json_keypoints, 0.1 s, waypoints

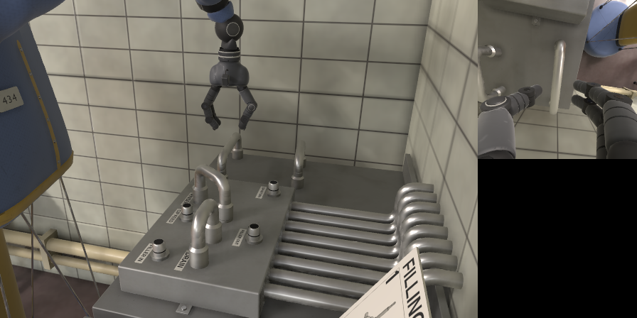R 574 308 159, -1 -1 -100, -100 9 1, 55, tips 0 -39 177, 15 38 178, -15 38 178. Camera 696 -839 550, -7 91 -40, 100 8 0
{"arm": {"points": [574.9, 308.4, 278.8, 611.4, 304.1, 158.6, 536.5, 311.2, 159.1], "thumb": [0.0, -39.5, 176.7], "index": [15.2, 38.2, 178.0], "middle": [-15.2, 38.2, 178.1]}}

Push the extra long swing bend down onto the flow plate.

{"arm": {"points": [574.6, 310.6, 256.6, 611.7, 305.9, 136.6, 537.6, 316.5, 136.6], "thumb": [0.0, -39.7, 176.4], "index": [15.2, 38.9, 178.1], "middle": [-15.2, 38.9, 178.2]}}
